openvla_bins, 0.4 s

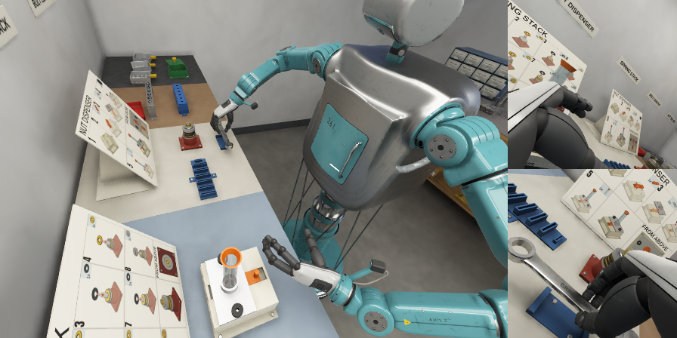R -138 -170 993, -13 74 66, -92 16 -35, 15, tips 15 32 124, 21 62 125, 4 63 125. L 85 165 546, -38 -62 68, 88 -4 47, 96, tips 15 12 123, 21 -106 124, 4 -106 125. Base. Camera 641, 10 -72 -69

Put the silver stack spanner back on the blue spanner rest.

126 147 147 129 128 128 1 128 128 128 128 128 128 128 128 128 128 128 128 128 128 128 255 128 128 128 128 128 128 128 128 128 128 128 128
